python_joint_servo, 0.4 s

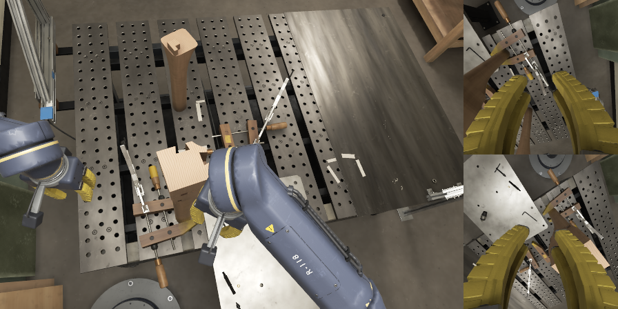R joints 128 35 -90 99 -99 132 -155, 468 -159 579, -8 4 -100, 6 100 3, 36. L joints 118 38 -83 118 -101 125 -120, 420 157 491, -1 0 -100, -33 94 0, 35. Camera 343 -154 1198, 41 3 -91, 37 -92 14
right.servo_j([2.225, 0.606, -1.574, 1.725, -1.723, 2.309, -2.706])
right.gripper.move(0.036)
left.servo_j([2.065, 0.671, -1.446, 2.068, -1.769, 2.174, -2.092])
left.gripper.move(0.035)

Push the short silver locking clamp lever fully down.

right.servo_j([2.180, 0.637, -1.645, 1.616, -1.737, 2.324, -2.743])
right.gripper.move(0.023)
left.servo_j([1.918, 0.697, -1.543, 2.030, -1.914, 2.057, -1.972])
left.gripper.move(0.000)
